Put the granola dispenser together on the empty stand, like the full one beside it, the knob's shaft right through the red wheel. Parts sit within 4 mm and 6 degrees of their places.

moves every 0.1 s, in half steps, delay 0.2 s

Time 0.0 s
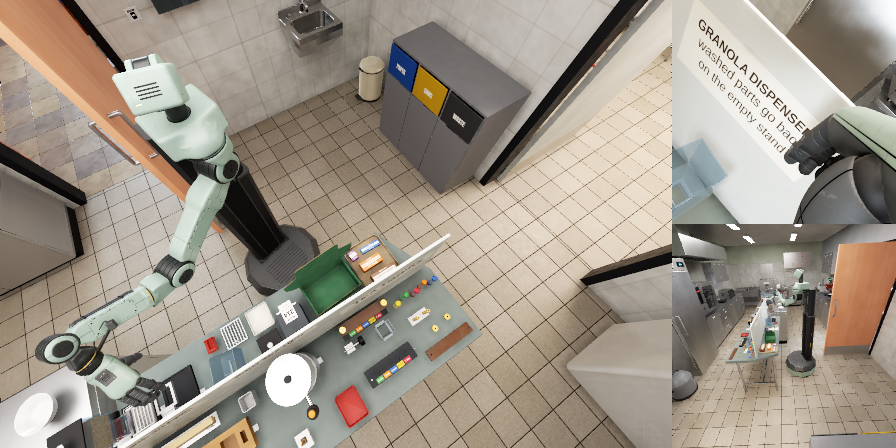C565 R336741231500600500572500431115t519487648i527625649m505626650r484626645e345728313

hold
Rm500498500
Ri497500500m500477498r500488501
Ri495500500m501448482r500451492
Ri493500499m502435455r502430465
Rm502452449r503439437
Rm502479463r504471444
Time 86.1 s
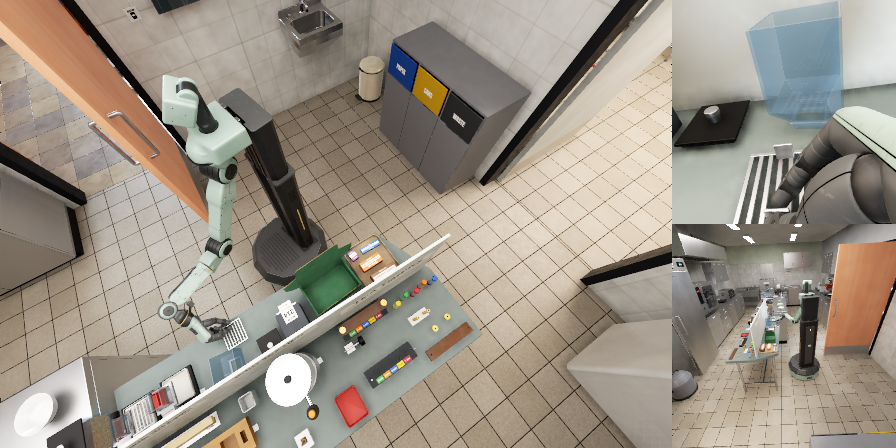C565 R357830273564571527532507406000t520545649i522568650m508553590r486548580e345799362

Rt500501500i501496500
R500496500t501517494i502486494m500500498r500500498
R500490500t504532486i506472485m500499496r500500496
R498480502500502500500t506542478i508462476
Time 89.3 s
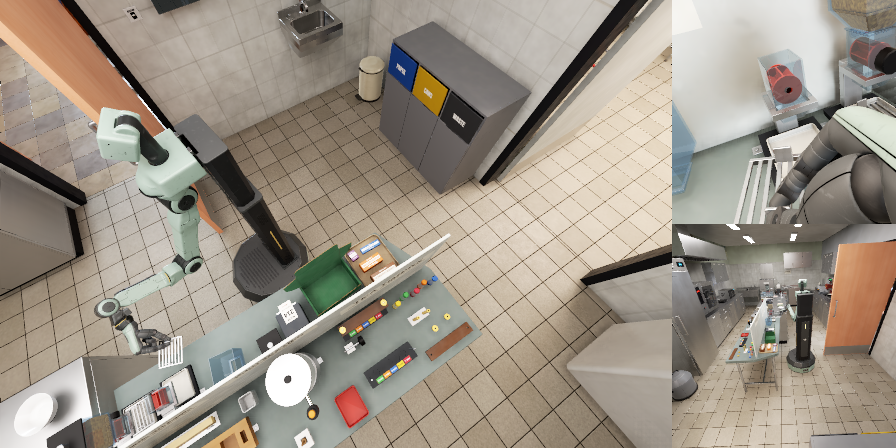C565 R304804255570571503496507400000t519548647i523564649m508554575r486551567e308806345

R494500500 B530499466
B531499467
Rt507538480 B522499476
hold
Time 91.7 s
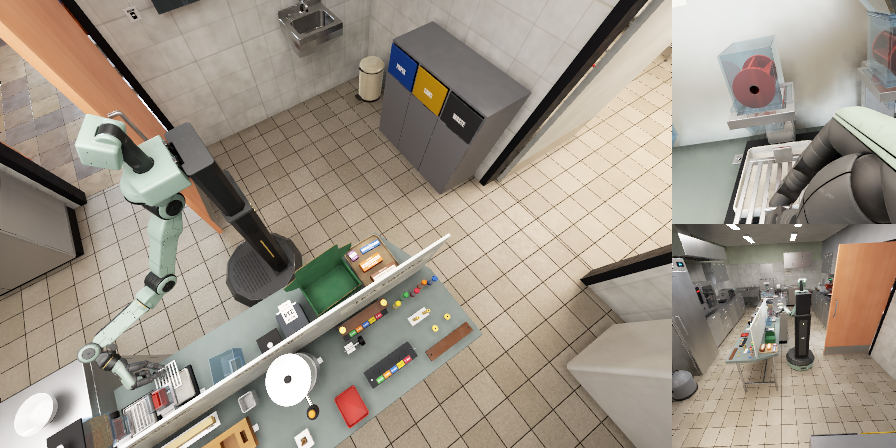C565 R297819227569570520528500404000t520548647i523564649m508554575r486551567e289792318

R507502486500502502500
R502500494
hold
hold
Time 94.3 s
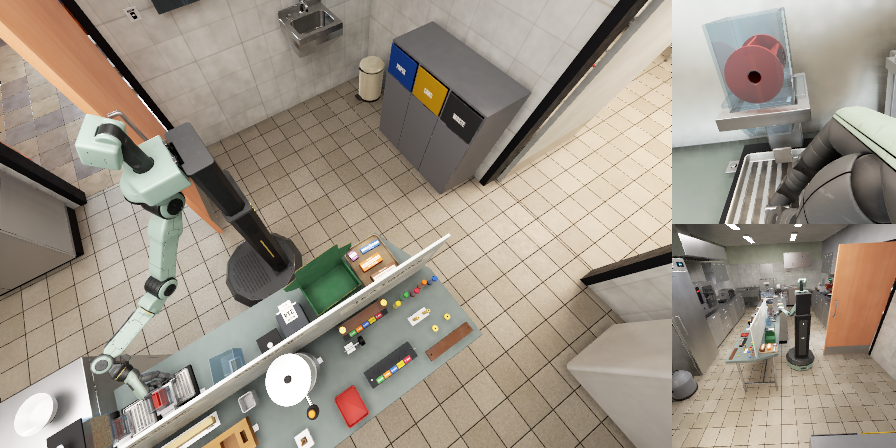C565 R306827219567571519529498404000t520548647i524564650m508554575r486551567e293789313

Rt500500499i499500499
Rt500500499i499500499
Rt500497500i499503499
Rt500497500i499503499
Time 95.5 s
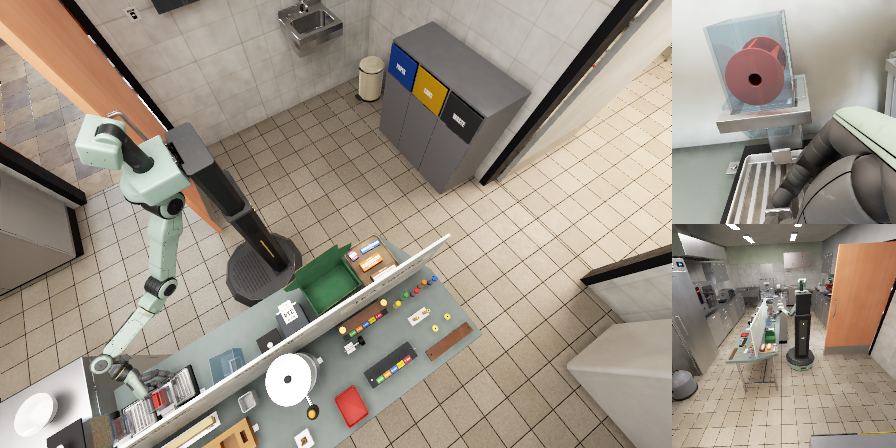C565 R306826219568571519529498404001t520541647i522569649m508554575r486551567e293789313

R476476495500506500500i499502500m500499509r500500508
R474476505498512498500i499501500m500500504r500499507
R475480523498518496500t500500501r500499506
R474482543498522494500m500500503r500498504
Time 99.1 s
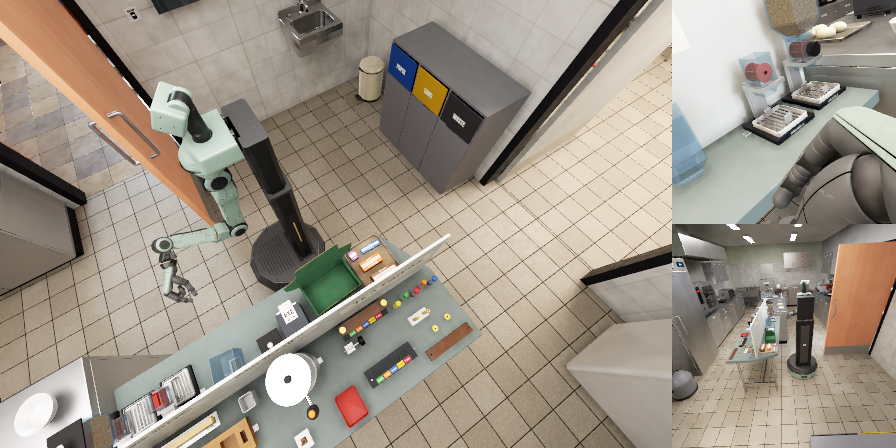C565 R323805305567564462451500413002t519541649i521572650m508553589r486548579e353816396

B435502488
B435502488
B436502489
B437502489
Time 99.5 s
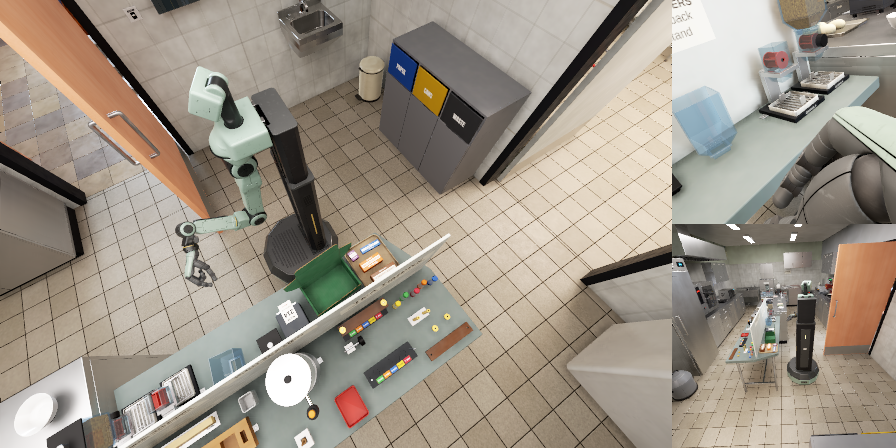C565 R343804322565564460448500415002t519541649i521572650m508553589r486548579e377816412

B439502490
B441501491
B444501491
B447501490
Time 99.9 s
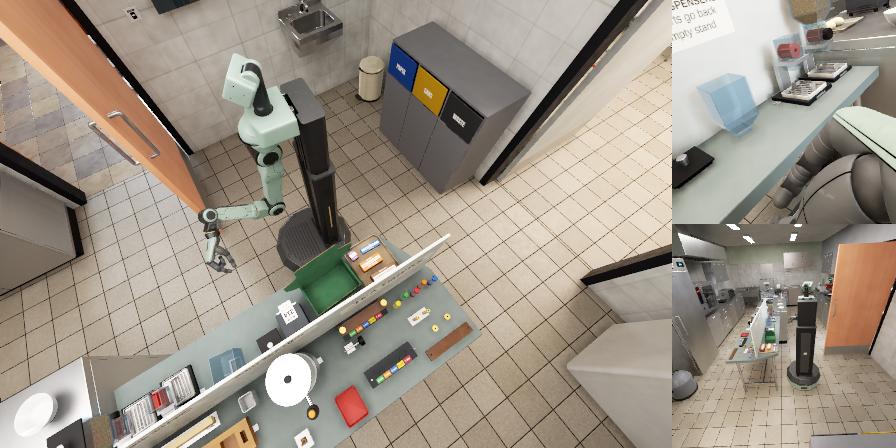C565 R363804338564564457444500417002t519541649i521572650m508553589r486548579e401816426

B451501490
B456501492
B460501493
B465501494
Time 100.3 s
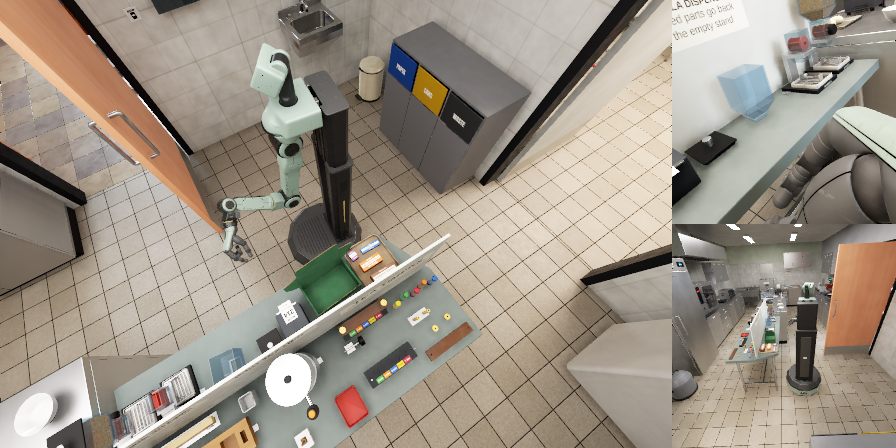C565 R380804350562564455442500419002t519541649i521572650m508553589r486548579e421816437

B470501496
B476501498
B481501499
B487501499
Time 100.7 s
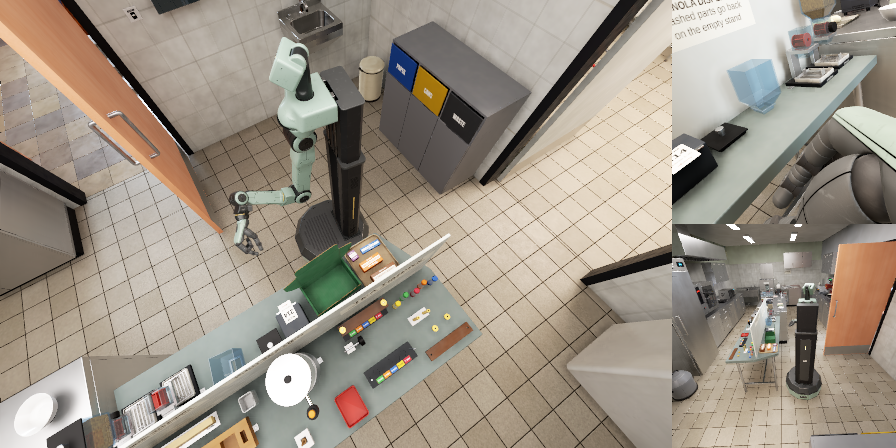C565 R391804358561564453440500420002t519541649i521572650m508553589r486548579e435816444

B494501500
B498501499
B496501495
B491501490
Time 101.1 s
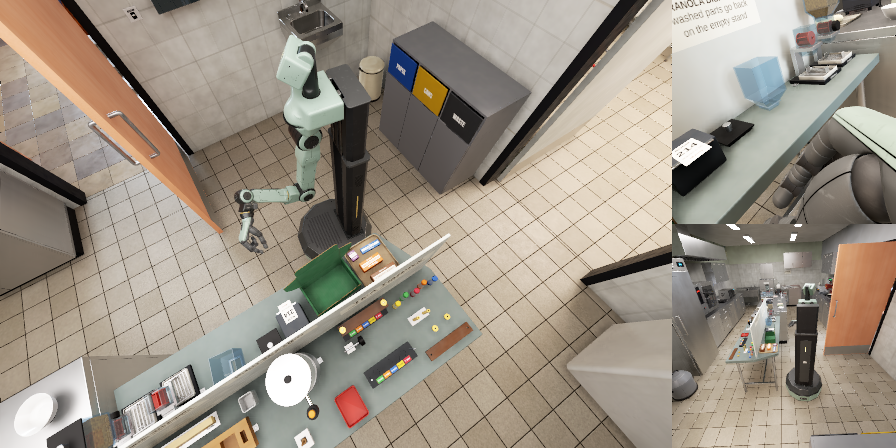C565 R396804359561564454440500420002t519541649i521572650m508553589r486548579e441816447

B486501487
B481501486
B477501484
B473501481
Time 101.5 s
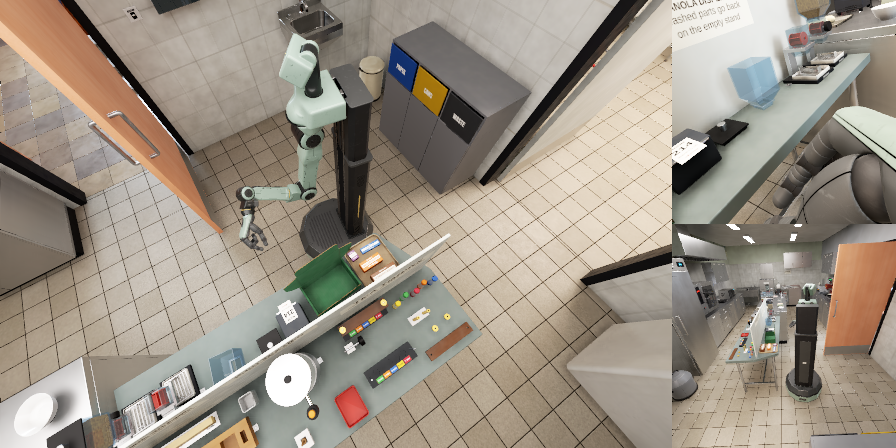C565 R396804364559564451437500423002t519541649i521572650m508553589r486548579e444816449

B469501478
B464501475
B460501472
B457501468
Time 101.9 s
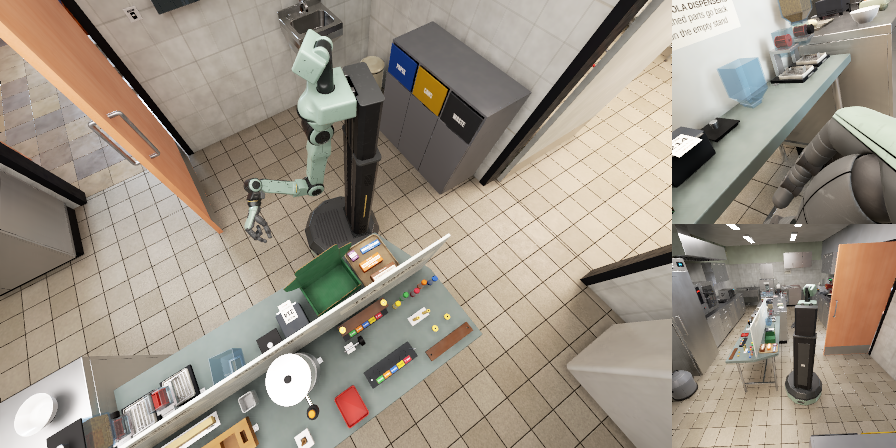C565 R400805375555564447431500428002t519541649i521572650m508553589r486548579e454816455

R500498500 B454501464
B450501460
R500500502 B447502457
B444502454
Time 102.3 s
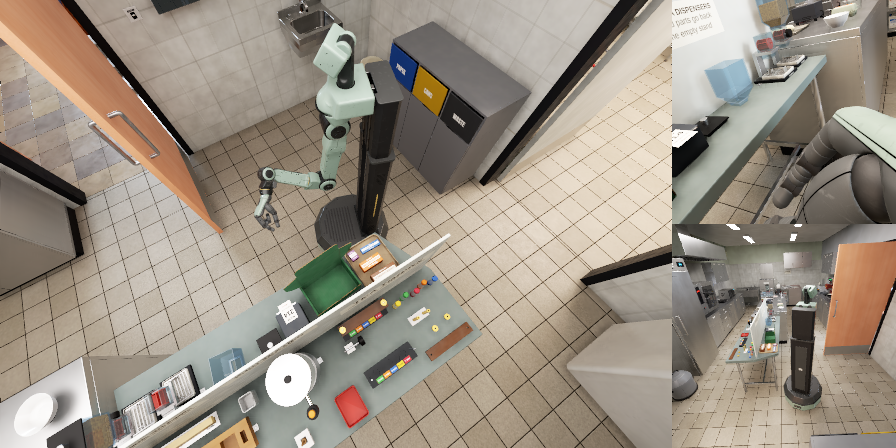C565 R409804390549564441423500436002t519541649i521572650m508553589r486548579e471816464

B442502453
B440502450
B439503447
B437503445
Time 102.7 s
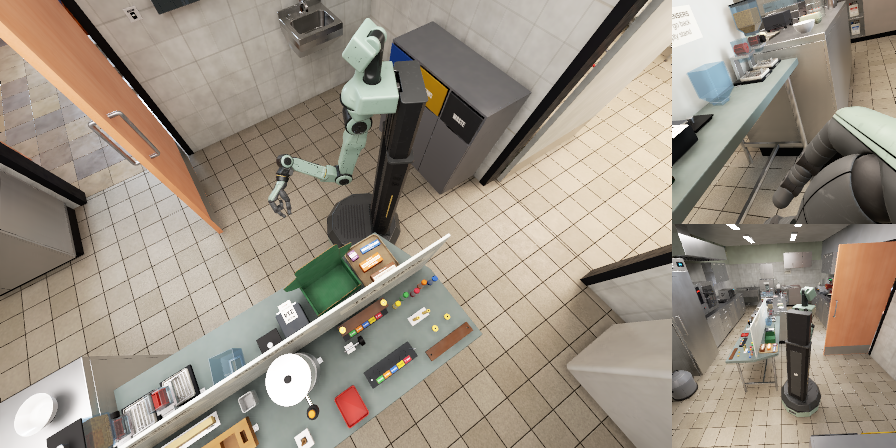C565 R423804409540564434414500448002t519541649i521572650m508553589r486548579e494816472

B436503445
B435503444
B434503443
B434503443
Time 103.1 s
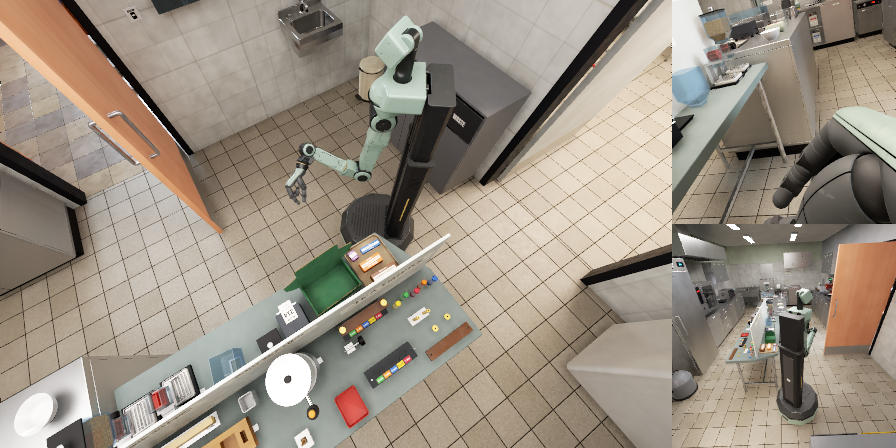C565 R441804427528564428407500464002t519541649i521572650m508553589r486548579e522816477

B434503442
B434504442
B435504443
B437503446
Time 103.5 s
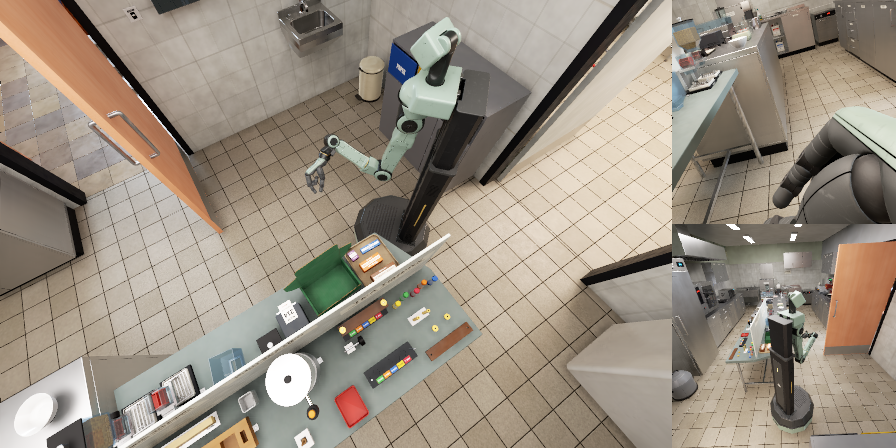C565 R464804443515564424402500481002t519541649i521572650m508553589r486548579e552816477

B439503448
B440503448
B442503450
B444503452
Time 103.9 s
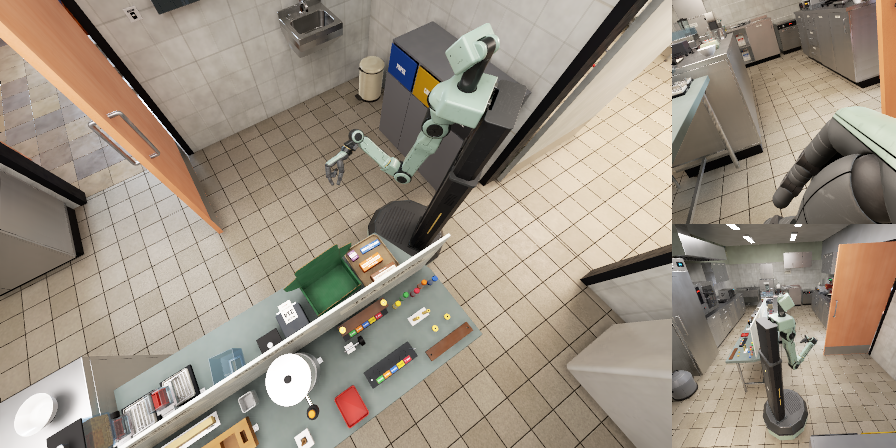C565 R487804453501564423400500498002t519541649i521572650m508553589r486548579e580816473

B447503454
B451502458
B454502462
B457502464
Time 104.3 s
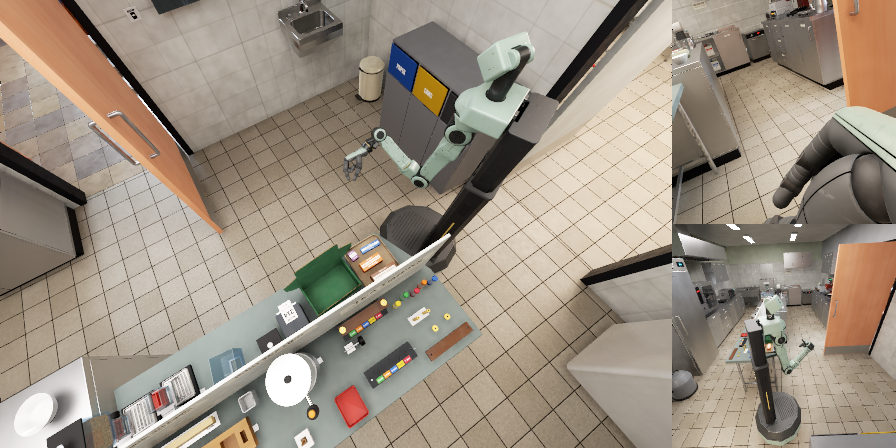C565 R509804460490564424401500513002t519541649i521572650m508553589r486548579e604816464

B460502467
B464501472
R498500498 B469501476
B473501478
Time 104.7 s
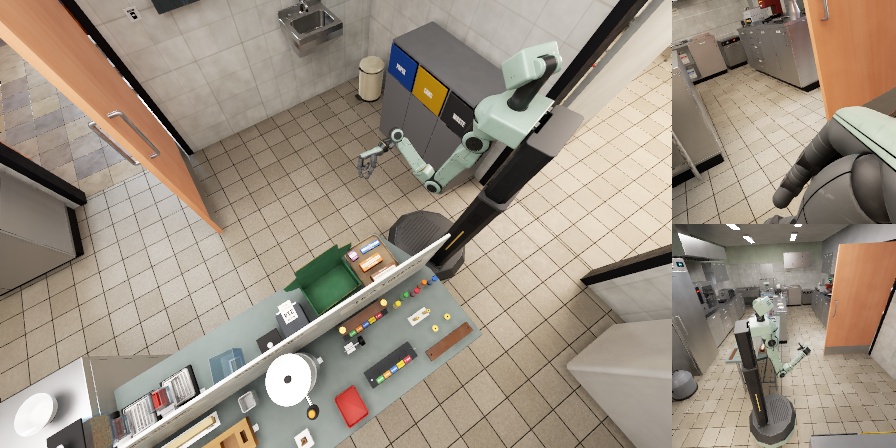C565 R526804462481564425403500524002t519541649i521572650m508553589r486548579e622816456

B478501482
B482501487
B487501490
B491500494
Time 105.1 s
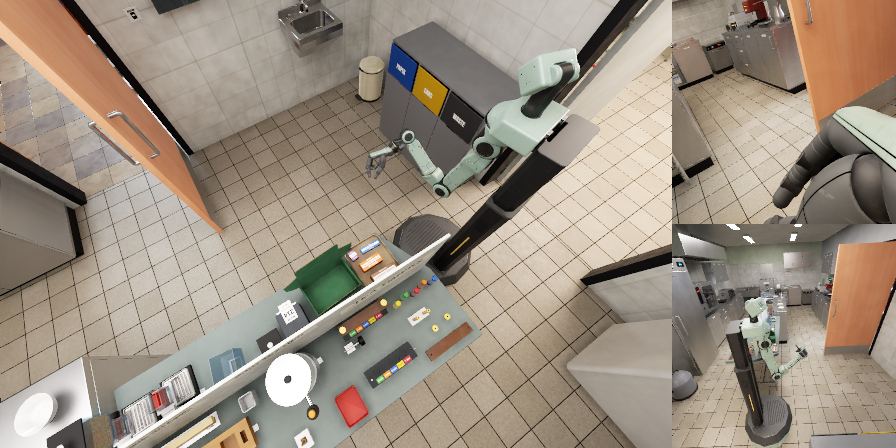C565 R536804462476564427405500530002t519541649i521572650m508553589r486548579e632816449

B496500497
hold
hold
hold
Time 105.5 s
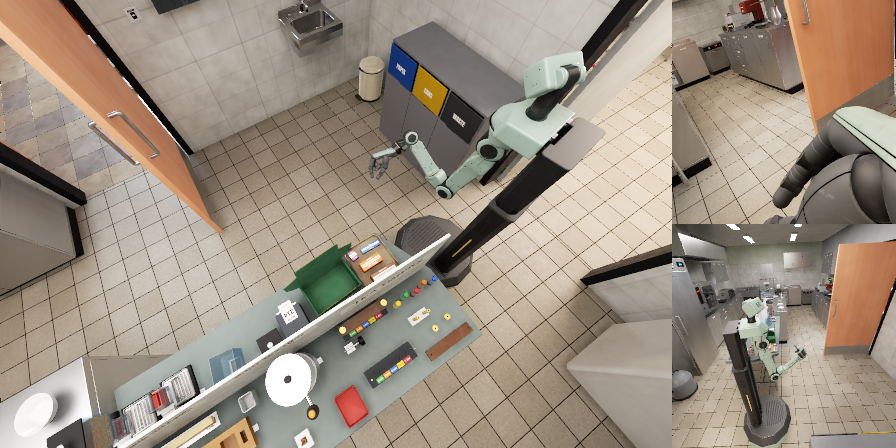C565 R538804461476564427405500532002t519541649i521572650m508553589r486548579e636816446

hold
hold
hold
hold
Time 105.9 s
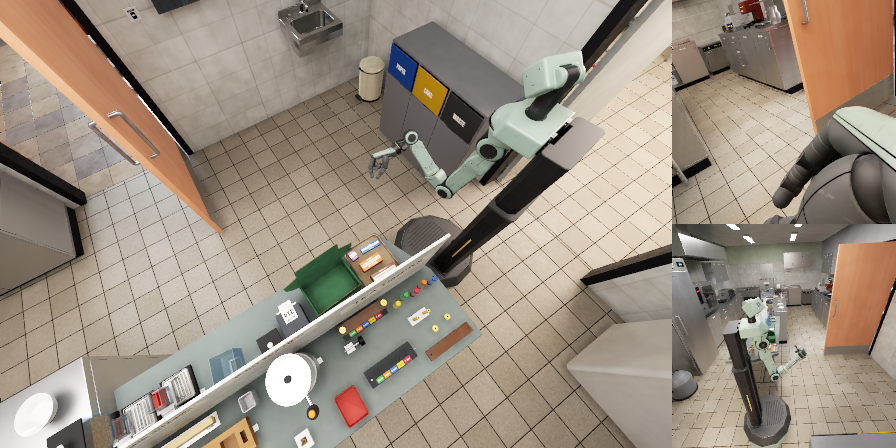C565 R538804461475564427405500532002t519541649i521572650m508553589r486548579e636816446

hold
B496500498
B490500494
B483500491
B477500488
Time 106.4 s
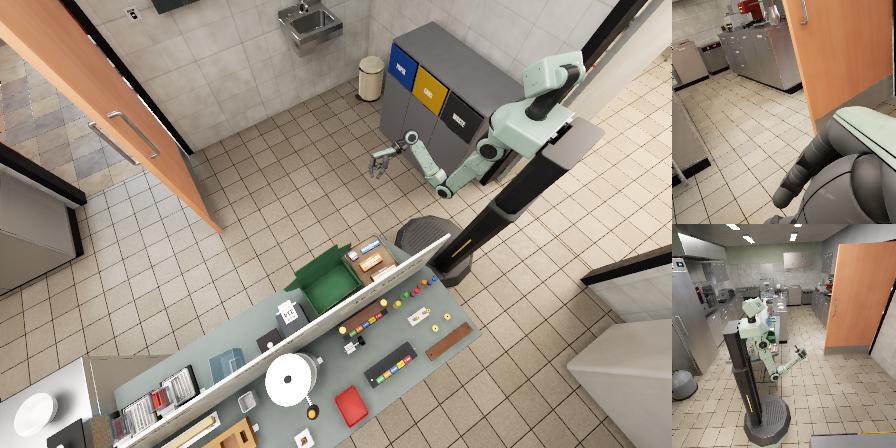C565 R539805462475564427405500532002t519541649i521572650m508553589r486548579e636816446

B471500485
B466500482
B461501478
B456501473
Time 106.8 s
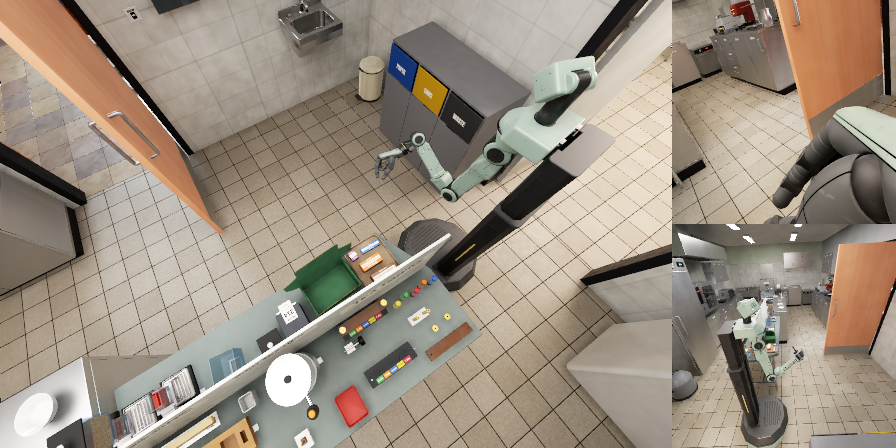C565 R547804460472564428407500536002t519541649i521572650m508553589r486548579e643816440

R502498500 B451501471
B448501469
B445502465
B441502462
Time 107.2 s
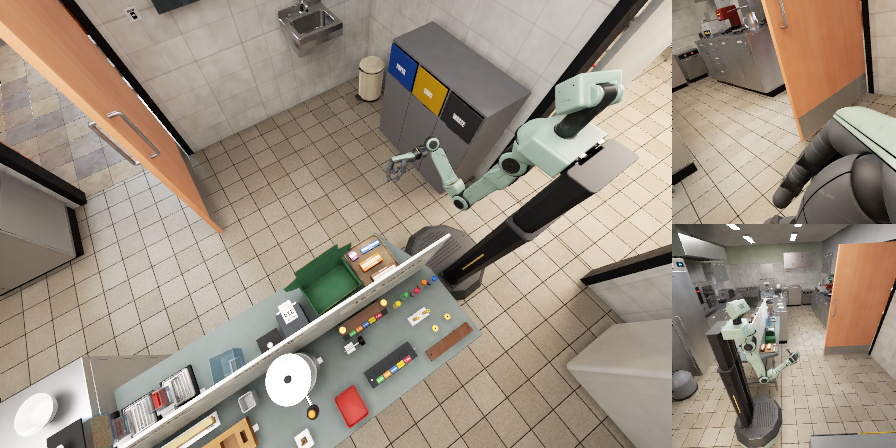C565 R563804454466564431410500544002t519541649i521572650m508553589r486548579e657816426

B439502462
B437502461
B436502460
B435502460
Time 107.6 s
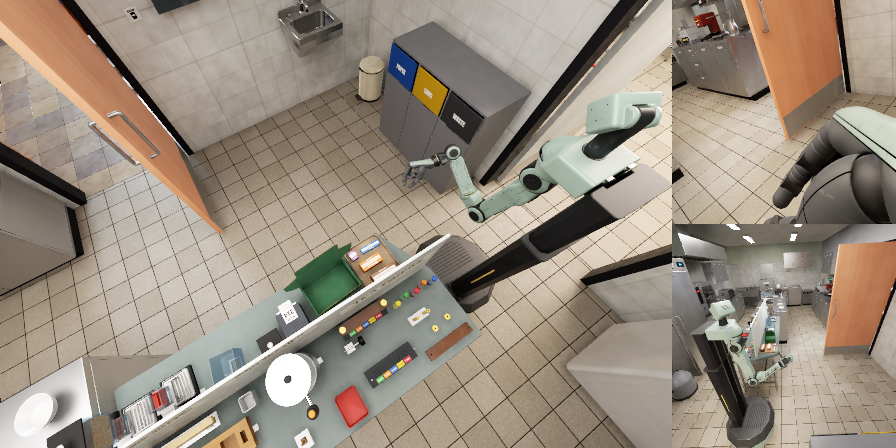C565 R583804445459564435415500553002t519541649i521572650m508553589r486548579e674816407

R500500500 B436502459
B437503459
B438503461
B440502464
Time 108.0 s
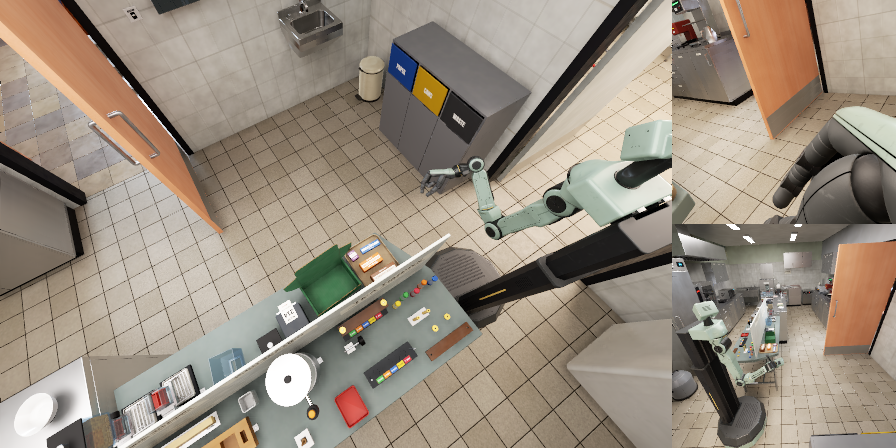C565 R604804432451564441423500564002t519541649i521572650m508553589r486548579e689816383

B442502466
B446502466
B449502468
B454502472
